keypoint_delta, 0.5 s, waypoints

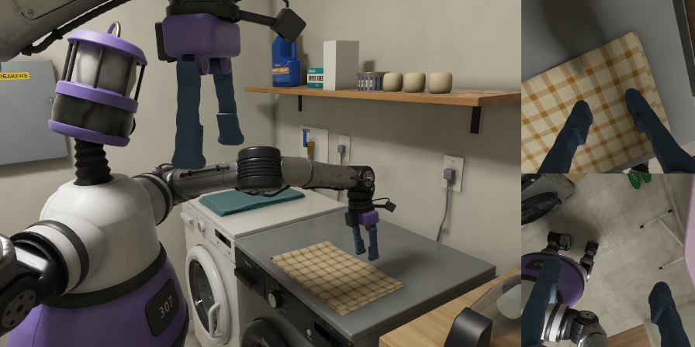R -53 73 392, 0 100 0, -26 0 -97, 100. L 276 494 958, 14 99 -8, 38 -13 -92, 40. Camera 582, -1 26 96, 100 3 0

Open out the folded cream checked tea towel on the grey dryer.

R500500500 L513494481495506523539492513
